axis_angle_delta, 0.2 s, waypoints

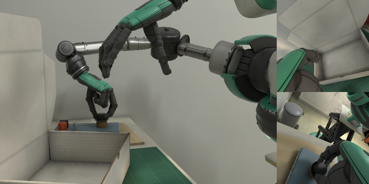R 516 -333 75, 0 1 -100, -97 26 0, 21, tips 15 29 124, 23 65 124, 5 64 124, -10 43 56, -22 42 51. L 464 49 245, -1 0 -100, -100 0 1, 96, tips 15 12 123, 21 -106 124, 4 -106 125, -13 -107 122, -28 -104 102. Base. Camera 560 661 296, -16 -98 -15, -99 16 -1

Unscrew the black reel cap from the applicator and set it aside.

right position: -0.1 0.1 -0.1; rotation: 0.00 0.03 1.00 17.0; gripper: 0.6; thumb: 0.3 3.5 -1.5; index: -0.2 -1.6 -0.6; middle: 0.1 -1.6 -0.7; ring: 0.0 -0.1 0.1; little: 0.0 0.0 0.0
left position: 0.0 0.1 0.0; rotation: -0.97 0.23 0.00 0.1
base: 0.0 0.0 0.0
